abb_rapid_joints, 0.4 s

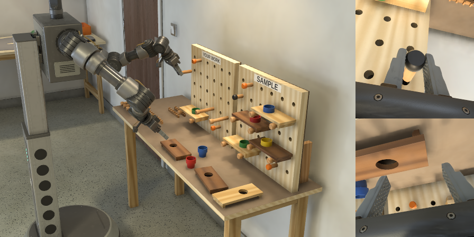R joints 49 39 -105 103 3 -64 98, 505 -212 77, 66 1 -76, -1 100 0, 76. L joints 49 -8 -27 73 -21 -92 51, 713 33 324, 54 3 -84, -4 100 1, 25. Torso joints 880. Base. Camera -312 -2285 1076, 37 85 -38, 92 -40 -1
T_ROB_R: MoveAbsJ [48.7,38.7,-104.6,103.4,3.4,-63.6,97.6], vmax, fine, tool0;
T_ROB_R: g_MoveTo 76.1;
T_ROB_L: MoveAbsJ [49.3,-7.8,-26.7,72.8,-21.5,-92.1,51.2], vmax, fine, tool0;
T_ROB_L: g_MoveTo 25.4;
Set_torso [879.9];
Set_base [0.0,0.0,0.0];

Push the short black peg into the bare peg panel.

T_ROB_R: MoveAbsJ [48.0,39.5,-104.0,103.9,2.4,-63.3,97.9], vmax, fine, tool0;
T_ROB_L: MoveAbsJ [50.7,-7.9,-26.9,70.1,-21.0,-90.2,50.9], vmax, fine, tool0;
T_ROB_L: g_MoveTo 1.4;
Set_base [0.1,0.0,0.0];
